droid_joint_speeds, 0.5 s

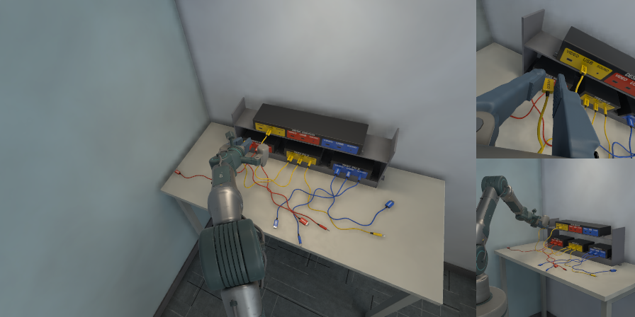R joints -33 38 85 -95 26 -74, 767 353 199, 88 6 -46, 10 -99 6, 19. Torso joints 26. Base. Camera 151 27 945, 54 34 -77, 38 -91 -13

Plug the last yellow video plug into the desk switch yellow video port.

[-0.01, 0.23, -0.28, -0.03, 0.42, 0.28, 1.00, 0.000, 0.000, 0.000, 0.000]
